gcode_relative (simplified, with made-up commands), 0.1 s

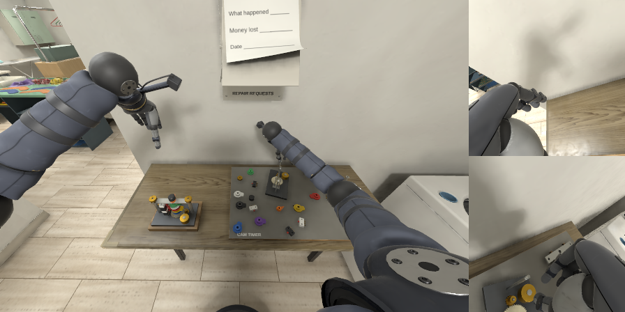R 582 -448 1011, -1 -3 -100, 12 -99 3, 6, tips 15 32 124, 15 62 126, 6 44 72, -10 40 66, -22 39 59. L 609 51 1242, 0 0 -100, -100 0 0, 96, tips 15 12 123, 21 -106 124, 4 -106 125, -13 -107 122, -28 -104 102. Base. Camera 130 -30 1511, 71 -27 -65, -35 -94 0

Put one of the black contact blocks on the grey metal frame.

T1 G91 G1 X0.0 Y0.0 Z0.0 A0.0 B0.0 C0.0 S6.1
